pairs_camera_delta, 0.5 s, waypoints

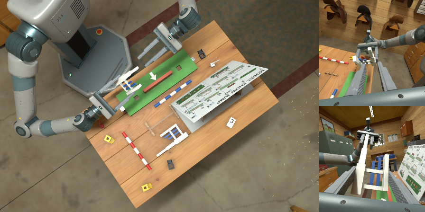R -155 -96 1269, 75 -66 4, 64 73 23, 89. L -67 -198 1194, -73 60 33, -68 -69 -25, 33. Base. Camera 2292, 1 -14 -99

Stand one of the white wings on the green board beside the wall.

R: position x=+0 y=-1 z=-1 grip=-10 | L: position x=-69 y=+56 z=+23 rotation rx=-3.0 ry=-1.3 rz=+3.1 grip=+1 | base forward=+0 left=+0 turn_left=+0.0
